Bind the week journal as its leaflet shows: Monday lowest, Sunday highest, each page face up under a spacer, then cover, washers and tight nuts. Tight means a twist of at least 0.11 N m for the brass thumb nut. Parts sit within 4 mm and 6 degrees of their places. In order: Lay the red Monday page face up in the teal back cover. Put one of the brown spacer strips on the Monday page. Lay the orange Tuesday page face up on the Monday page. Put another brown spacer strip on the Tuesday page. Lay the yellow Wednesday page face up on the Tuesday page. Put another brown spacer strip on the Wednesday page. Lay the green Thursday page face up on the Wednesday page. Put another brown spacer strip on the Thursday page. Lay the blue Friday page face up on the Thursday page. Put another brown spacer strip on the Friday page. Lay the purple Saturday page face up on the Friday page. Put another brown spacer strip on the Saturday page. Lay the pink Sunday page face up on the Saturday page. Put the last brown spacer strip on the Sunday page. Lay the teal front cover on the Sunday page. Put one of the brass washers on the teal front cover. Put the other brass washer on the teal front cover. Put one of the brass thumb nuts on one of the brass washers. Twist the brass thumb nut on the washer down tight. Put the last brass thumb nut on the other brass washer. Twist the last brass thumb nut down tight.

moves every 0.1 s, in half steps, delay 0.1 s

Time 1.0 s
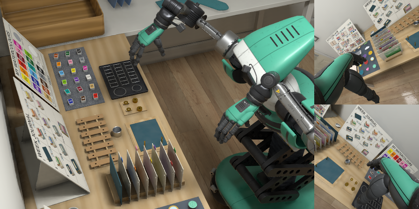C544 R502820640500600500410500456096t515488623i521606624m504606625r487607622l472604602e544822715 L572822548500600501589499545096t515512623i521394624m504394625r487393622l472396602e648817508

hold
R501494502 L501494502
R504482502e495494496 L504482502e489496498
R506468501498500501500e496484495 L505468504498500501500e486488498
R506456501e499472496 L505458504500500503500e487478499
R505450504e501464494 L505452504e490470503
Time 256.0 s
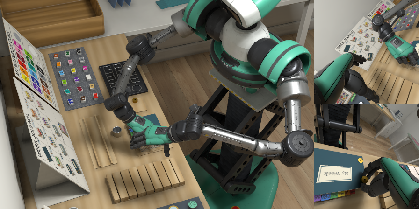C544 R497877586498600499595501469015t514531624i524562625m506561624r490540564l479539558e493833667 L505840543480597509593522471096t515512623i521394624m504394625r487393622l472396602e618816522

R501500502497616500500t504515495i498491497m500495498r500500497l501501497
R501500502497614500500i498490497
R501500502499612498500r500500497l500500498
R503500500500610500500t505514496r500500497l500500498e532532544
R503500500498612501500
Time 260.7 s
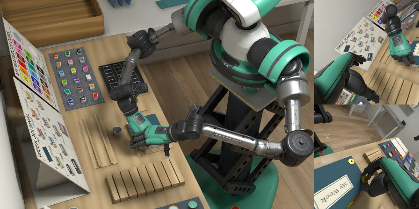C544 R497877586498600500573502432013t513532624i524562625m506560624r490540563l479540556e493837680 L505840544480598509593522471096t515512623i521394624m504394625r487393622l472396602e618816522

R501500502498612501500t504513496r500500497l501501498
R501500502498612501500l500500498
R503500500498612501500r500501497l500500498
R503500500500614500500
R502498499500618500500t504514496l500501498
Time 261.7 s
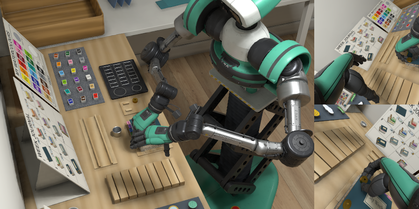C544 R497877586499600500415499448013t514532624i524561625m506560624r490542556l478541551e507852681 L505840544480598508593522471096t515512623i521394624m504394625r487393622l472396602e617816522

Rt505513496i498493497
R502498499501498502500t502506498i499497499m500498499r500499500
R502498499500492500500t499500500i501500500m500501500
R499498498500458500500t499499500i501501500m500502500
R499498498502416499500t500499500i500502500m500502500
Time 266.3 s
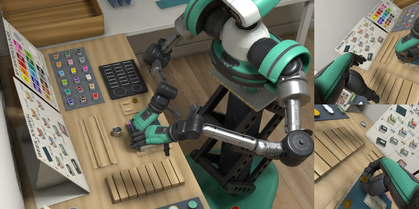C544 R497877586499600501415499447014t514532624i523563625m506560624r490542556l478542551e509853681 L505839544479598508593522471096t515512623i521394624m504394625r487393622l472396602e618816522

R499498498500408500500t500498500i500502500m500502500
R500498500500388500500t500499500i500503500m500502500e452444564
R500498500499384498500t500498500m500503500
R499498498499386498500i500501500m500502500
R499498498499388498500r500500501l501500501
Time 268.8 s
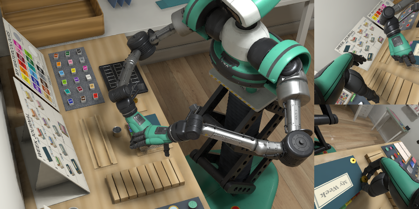C544 R497877586498600500572502430014t513533623i524563625m506561624r490540563l479539557e494837681 L505840544480598509593522471096t515512623i521394624m504394625r487393622l472396602e618816522

R503498500497612500500
R503498500498612501500t504514496r500500497l500500498
R503498500498612501500
R502498499498614501500
R502498499498618501500t505514496i499490497r500501498l500501498
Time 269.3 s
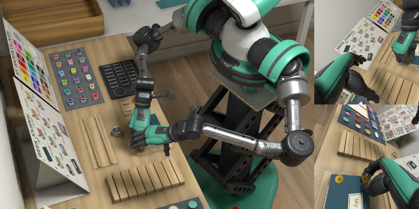C544 R497877586499600501487501401013t514533624i523562626m506560624r490540560l479539554e499842693 L505840544480598509593522471096t515512623i521394624m504394625r487393622l472396602e618816522

R502498499500616503500
R500498497501580502500
R500498497501534502500i499491497r499501499l500501499
hold
hold
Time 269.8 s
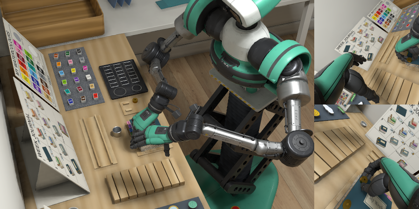C544 R497877586499600500415499448013t514532624i524561625m506559624r490541557l479540552e508852681 L505840544480598508593522471096t515512623i521394624m504394625r487393622l472396602e617816522

Ri498493497m500498498r500502499l500501499
hold
hold
R500498497500496500500t505514496m500497499e491494501
R499498498500484500500t502506498i500496499m500499500
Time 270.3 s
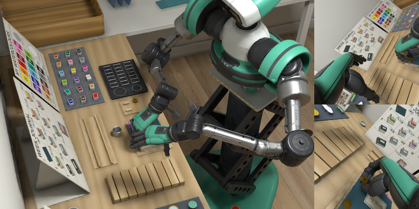C544 R497877586499600500415499448014t514532624i523562625m506560623r490543556l478542550e508852681 L505840544480598508593522471096t515512623i521394624m504394625r487393622l472396602e618816522

R499498498500446500500t500499500i501500500m500500501
R500498497501406502500i500501500m500501500
R502498499500388500500t500499500i500502500m500502500
R500500500499384498500t500498500i499502500m500503500
R500498500499384498500i500502500m500503500
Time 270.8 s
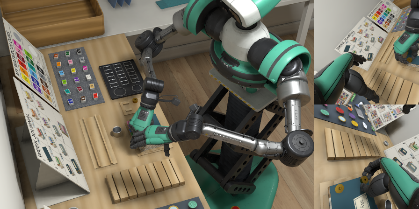C544 R497877586498600501468501405018t515529624i524564625m505561624r490543556l478542550e501845691 L505839544479598508593522471096t515512623i521394624m504394625r487393622l472396602e618816522

R499498498499386498500t499498500
R499498498499388498500t500499500r500499501l500499501
R499498498499388498500i500501500m500502501r500499502l500499503
R500500500499386498500m501502501r500498506l501497504
R502500499500384497500i500501500m501502501r500498505l501499505
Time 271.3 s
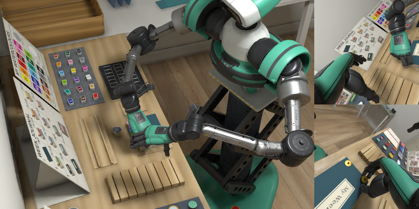C544 R497877586497600499566501425022t514527624i524566625m505564624r490542557l478541552e493836686 L505840544480598508593522471096t515512623i521394624m504394625r487393622l472396602e618816522

R503498498502382499500t501499500r500499503l500499503
R504498499502384499500m500501500r500500502l500500502
R503498500502420499500r500500502l500500502
R501498502502466499500
Rr500500502l501500502
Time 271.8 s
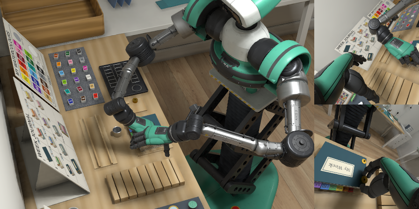C544 R497877585499600498600501503024t515527624i524566625m506566625r490540563l478539557e493831662 L505840543480598509593522471096t515512623i521394624m504394625r487393622l472396602e617816522

R501498502r500500502
R500500500501500502500r500500502l500500502
R500500500
Rt500504500i500496500m500497500r500500501l500500501
R501500502500502500500m500496500
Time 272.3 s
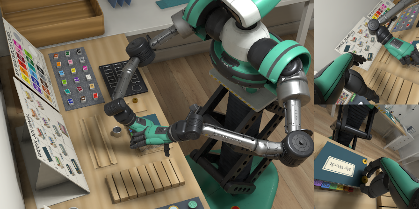C544 R497877586499600499600501504024t515527624i524566625m506566625r490540566l478539559e493831661 L505840544480598509593522471096t515512623i521394624m504394625r487393622l472396602e617816522

R501500502500506500500t500504500i500496500
R500500500500506500500t500504500i500497500m500496500
R500500500500522500500t500504499i500498500m500499500
R500500500500564500500t501510497i499495498m500497498r500500497l500500498
R500500500500600500500t502516495i499493497m500495497l501500497e496520594
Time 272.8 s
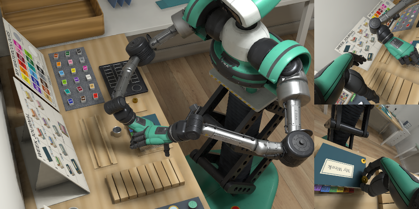C544 R497877586499600499600501496017t515530624i524563626m506562625r490540566l479539560e493831663 L505840544480598509593522471096t515512623i521394624m504394625r487393622l472396602e618816522

R500500503500614500500r500500497
R500498503497616500500t503515495i499492498m500494498r500500497l501501497
R501498502497614500500i498491498r500500497
R503498500497612500500r500500497l500500498
R503498500498612501500t504514496i498491497r500500497l500500498e528532546
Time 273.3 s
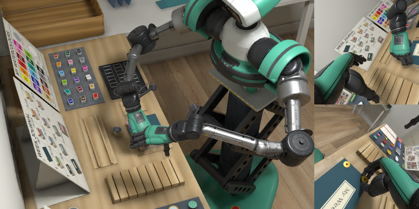C544 R497877586498600500541501409014t514532623i524562625m507561624r490540561l479540555e494836687 L505840544480598509593522471096t515512623i521394624m504394625r487393622l472396602e618816522

R503498500498612501500
R502498499498614501500r500501497l500501498
R502498499498616501500
R502498499498618501500
R502498499500608503500r499501499l500501498
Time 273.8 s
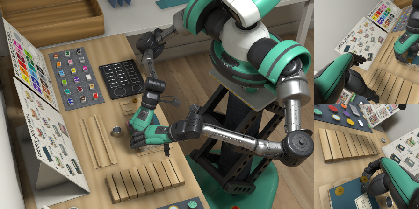C544 R497877586499600500442500419014t514532624i524562625m507560624r491541557l479541552e502846691 L505839544480598508593522471096t515512623i521394624m504394625r487393622l472396602e618816522

R500498497501566502500
hold
Rt504516495r500502499
R500498500
Rt503511497i499495499m499497499r500501500
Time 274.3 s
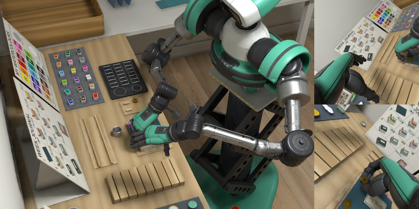C544 R497877586499600500415500448014t514532624i524561625m507560624r490543556l478542551e508853681 L505839544480598508593522471096t515512623i521394624m504394625r487393622l472396602e617816522

R499498498501496502500t501503500i500498500m500499500r500499500
R499498498500482500500t500499500i500501500m500501500
R499498498500442500500t500499500m501502500r500499500
R502500499500404500500t500499500i500502500m500503500
R500500500500386500500t500498500i500503500m500503500
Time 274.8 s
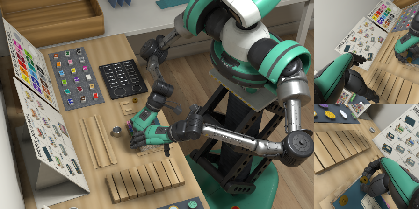C544 R497877586499600501434500425018t514529624i524563625m507562624r490542556l478542551e506851685 L505840544479597509593522471096t515512623i521394624m504394625r487393622l472396602e618816522

R498498501499384498500
R498498501499386498500
R499498498499388498500m500501500r500499503l500500502
R499498498499386498500i500501500m500502501r500499504l500499503
R499498498499384498500r500499507l501498506
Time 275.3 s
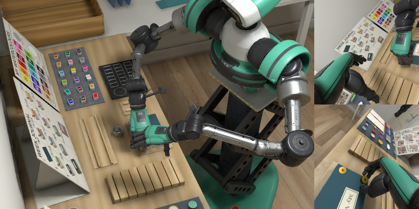C544 R497877586497600501532502405022t514527624i524566625m506565624r490541558l478541552e496839691 L505840544480598508593522471096t515512623i521394624m504394625r487393622l472396602e618816522

R502498499499382496500t501499500l500499503
R502498499500382497500m500501500r500500504
R502498499502382499500r500500502l500500502
R504498499502390499500r500500502
R503496500502430499500r500500502
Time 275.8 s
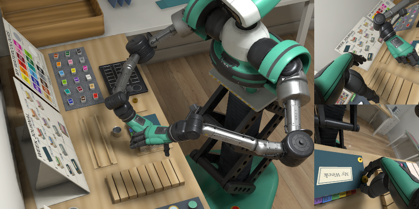C544 R497877586498600498599501483025t515527624i524566625m506567625r490540564l478540557e493834669 L505840544480598508593522471096t515512623i521394624m504394625r487393622l472396602e617816522

R501496502502472499500l500500502
hold
R500500500500500500500
Rt500503500i500498500m500497500l501499501
R500500500500502500500t500505500i500495500m500495500
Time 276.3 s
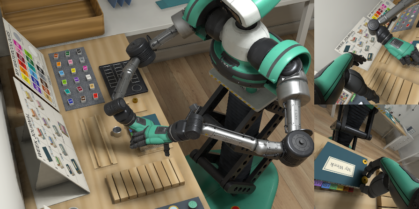C544 R497877586499600498600501504025t515527624i524566625m506567625r490540566l478540559e493831661 L505839544480598508593522471096t515512623i521394624m504394625r487393622l472396602e618816522

R500500500500504500500t500505500
R500500500500506500500t500502500i500498500m500499500
R501500502500514500500t500506498i499498499m500498499r500500499l500500499
R501500502500552500500t501512496i499495498m500496498r500500497l500500498
R500500500500592500500t502517494i499493497m499493497l501500497
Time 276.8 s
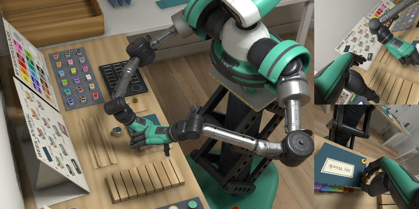C544 R497877586499600499600501493016t515531624i524563625m506562625r490540566l479539559e493832662 L505840544480598509593522471096t515512623i521394624m504394625r487393622l472396602e618816522

R500498503500612500500t503514496i499494498m499495498r500500497
R501498502498616501500t503514496i499493498r500500497l501501497e503514604
R501498502498614501500m500495498r500500497
R501498502497612500500t503514496i499492498m500494498r500500497l500500498
R502500499497612500500i498491498r500500497l500500498
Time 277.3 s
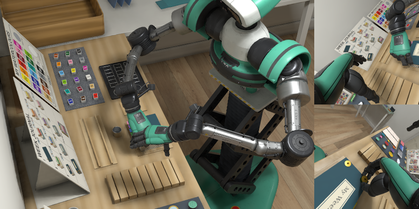C544 R497877586498600500547502412014t514533624i524563625m506561624r490540561l479540555e494837686 L505839544479597509593522471096t515512623i521394624m504394625r487393622l472396602e618816522

R503498500498612501500
R503498500498612501500t504515496r500501497l500501498
R502500499498616501500
R502500499498618501500
R502498499498614501500t503515495r499501499l500501499
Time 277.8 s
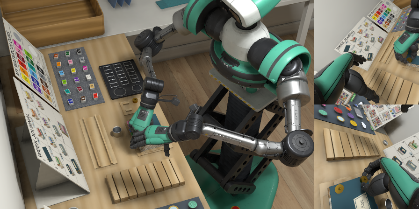C544 R497877586499600500447500415013t514532624i523562625m506560624r491541557l479540552e500844691 L505840544480598508593522471096t515512623i521394624m504394625r487393622l472396602e618816522

R502498499501578502500
R500498497501534502500t503514495i499493497m500496498r499501499
R499498498t503513496i499493498r500501499l500501499
Rt504514496
Rt503513496i499494498
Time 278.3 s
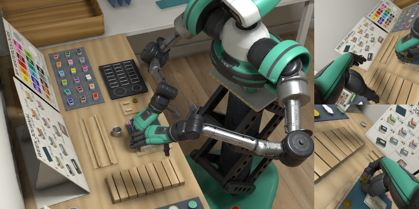C544 R497877586499600500415499448014t514532624i523562625m506560624r490542556l478542551e507852681 L505839544480598508593522471096t515512623i521394624m504394625r487393622l472396602e617816522

R502498499501498502500t501505499i500497499m500498499
R500498500500490500500t500499500i500500499m500501500l500499501
R499498498500456500500i500501500m500501500
R500500500500416500500t500498500i500502500m500502500
R500500500500396500500t500498500i500502500m500502500
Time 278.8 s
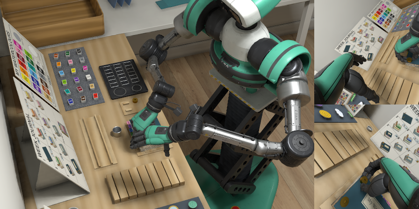C544 R497877586498600501429499430017t514530624i523563625m506561624r490542556l478541551e505850684 L505840544479598509593522471096t515512623i521394624m504394625r487393622l472396602e618816522

R500498500500390500500i500503500m500503500
R500498500499388498500i500501500
R500498500499388498500t500499500m500503500r500499502l501500502
R497498500499390498500i500501500r500498506l501498503
R499498498499390498500t501499500m500502501r500499505l501498505
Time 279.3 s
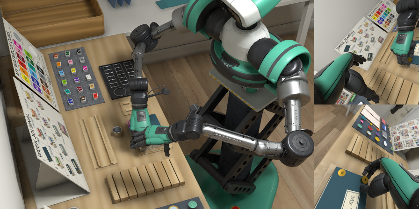C544 R497877586497600500522501403022t514528624i523565625m506565624r490542557l478541552e496838692 L505840544480598508593522471096t515512623i521394624m504394625r487393622l472396602e618816522

R502500499500388497500r500499503l500499503
R502500499500390497500r500500502l500500503
R502498499499424498500r500500502l500500503
R502498499499468498500r500500502l501499502
R500498503r500500502l501500502
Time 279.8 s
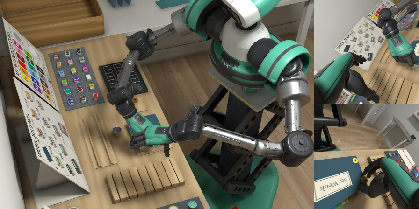C544 R497877585498600498587501452024t515527624i523567625m506566625r490541563l478539558e492834676 L505840543480598509593522471096t515512623i521394624m504394625r487393622l472396602e618816522

Rr500500502
Rr500500502
hold
Rt500504500i500497500m501495500
R500500500500502500500t500505500i500496500r500500501
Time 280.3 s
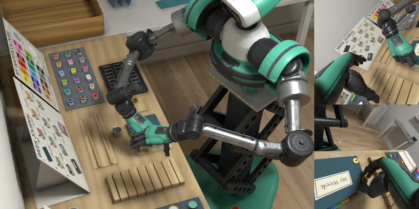C544 R497877586499600498588500452024t515527624i523567625m506566625r490540565l479539559e492834675 L505840544480598508593522471096t515512623i521394624m504394625r487393622l472396602e618816522

R500502500500504500500m500495500
R501502502500506500500t500499500i500496500m500496500
R503500500500506500500t500501500i500498501m500499500
R500500500501506502500t501510497i500497499m500496498r500500499l500500499
R498500501501512502500t502520494i499494497m499493496r500500497l500500497
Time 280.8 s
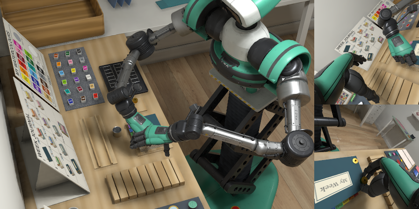C544 R497877586499600498586500449018t515528625i524562626m507561626r490540566l479539559e492835676 L505840544480598508593522471096t515512623i521394624m504394625r487393622l472396602e618816522

R500500500500526500500t503525491i498491496m499490495
R500500500499538498500m499489495r500500497
R502498499499544498500t503524491i498489496m500489495r500500497l501501498
R502498499500544500500t503525490i498488496l501501498
R502498499500544500500r500500497l501501498
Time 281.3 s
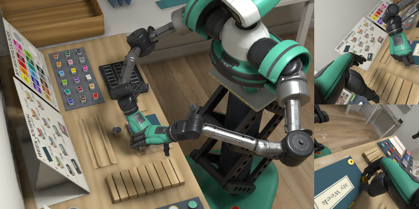C544 R497877586499600499567500426013t515532624i523561625m506560624r490540562l479540556e493836682 L505840544480598508593522471096t515512623i521394624m504394625r487393622l472396602e617816522

R502498499500544500500r500500497l500500498
R502498499500544500500
R500498500498544501500i498489496r500501497l500500498
R500498500498544501500t504524491l500501498
R502498499500544500500
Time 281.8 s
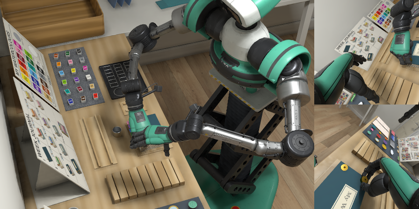C544 R497877586498600499531500405013t514532624i524561625m506560625r490541558l479540553e494837690 L505840544480598508593522471096t515512623i521394624m504394625r487393622l472396602e618816522

R502498499500544500500
R500498500500544500500t504523492i498490497m499490496r499501499l500501499
R500498500500544500500
R500498500500544500500
R499498498500544500500t503521493m500491496r500501499
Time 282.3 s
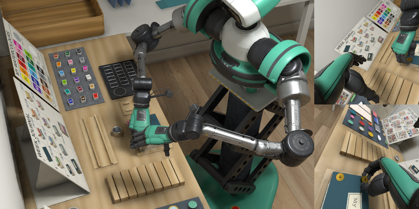C544 R497877586499600500491500400013t515533624i524561625m505560625r490542556l478542551e497839694 L505840544480598508593522471096t515512623i521394624m504394625r487393622l472396602e618816522

R499500498501546502500t503520493i498490497
R500498500501546502500t503519494i499491497m501492497e509514486
R500500500500544500500t503518494i499492497
R500500500500544500500t503517494m500492497
R500500500501544502500i498494498m499493497
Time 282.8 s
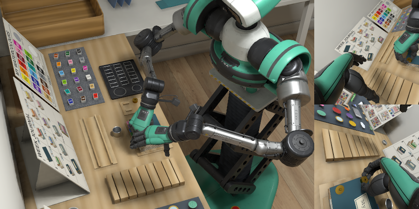C544 R497877586499600500455499411013t513532624i524561625m506560625r490543556l478542551e500843692 L505839544479598508593522471096t515512623i521394624m504394625r487393622l472396602e618815522

R500500500501544502500t505516495
R500498500500544500500t506516495m500492496
R498498501500546500500t507517495i498493498
R498500501501538502500
R500500500503520500500
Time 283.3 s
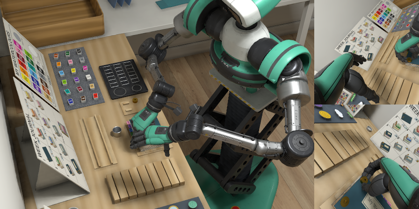C544 R497877586499600499421499439013t512532624i524561625m506560625r490543556l478542551e504849685 L505840544480598508593522471096t515512623i521394624m504394625r487393622l472396602e618816522

Rt509517494i498492497
hold
R502498499500500500500
Rt509518494
Rt510520493i499490497m499492497
Rt510521492m499491496
R502498499500498500500t506513496i499494498m499495498
R502498499500496500500t501502500i499499500m500499500
R502498499500480500500t500499500i499501500m501501500
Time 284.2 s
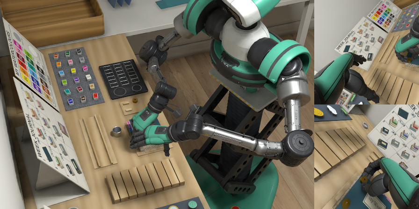C544 R497877586499600500418499443012t512533624i524561625m506559625r490543556l478542551e505850682 L505840544480598508593522471096t515512623i521394624m504394625r487393622l472396602e618816522

R502498499500444500500t500498500i499502500m501502500
R502498499500416500500t501498500i500502500m500503500e465458555
R501498502500408500500t500498500i500502500m500503500
R501500502500406497500t500498500i500502500m500503500
R500500500500404497500i500501499m500502499
